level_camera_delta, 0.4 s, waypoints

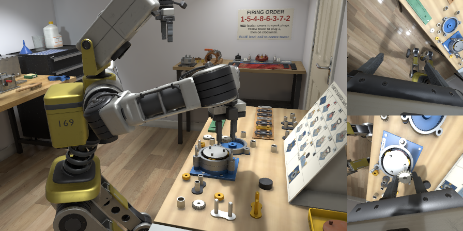R 161 419 911, 0 100 0, 96 1 28, 38. L -33 137 1343, 0 100 0, 24 0 -97, 110. Base. Camera 1366, -1 35 94, 100 3 0

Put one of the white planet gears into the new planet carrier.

R497526516501500500494 L500500500 B500500500
